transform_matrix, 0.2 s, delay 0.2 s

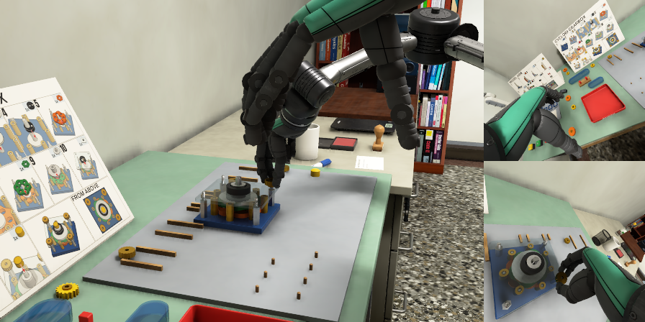R 560 -264 77, 1 1 -100, 57 -82 -1, 18, tips 15 31 124, 24 64 124, 6 63 124, -10 41 58, -21 40 52. L 423 293 307, 0 0 -100, -100 0 0, 96, tips 15 12 123, 21 -106 124, 4 -106 125, -13 -107 122, -28 -104 102. Base. Camera 401 732 408, 21 -94 -28, -98 -22 1
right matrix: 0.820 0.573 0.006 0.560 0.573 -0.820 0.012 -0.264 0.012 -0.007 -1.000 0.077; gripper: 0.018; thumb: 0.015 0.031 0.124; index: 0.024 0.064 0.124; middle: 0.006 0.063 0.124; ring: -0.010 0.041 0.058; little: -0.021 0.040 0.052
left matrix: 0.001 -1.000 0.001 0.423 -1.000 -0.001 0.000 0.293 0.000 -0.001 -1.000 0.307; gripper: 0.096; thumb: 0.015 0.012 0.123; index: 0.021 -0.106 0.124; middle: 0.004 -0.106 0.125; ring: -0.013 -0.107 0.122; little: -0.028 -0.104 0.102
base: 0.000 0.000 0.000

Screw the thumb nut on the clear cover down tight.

right matrix: 0.966 -0.257 0.002 0.561 -0.257 -0.966 0.004 -0.266 0.001 -0.004 -1.000 0.077; gripper: 0.003; thumb: 0.017 0.047 0.119; index: 0.023 0.057 0.123; middle: 0.006 0.057 0.122; ring: -0.010 0.041 0.056; little: -0.021 0.041 0.051
left matrix: 0.000 -1.000 0.001 0.423 -1.000 0.000 0.000 0.292 0.000 -0.001 -1.000 0.307
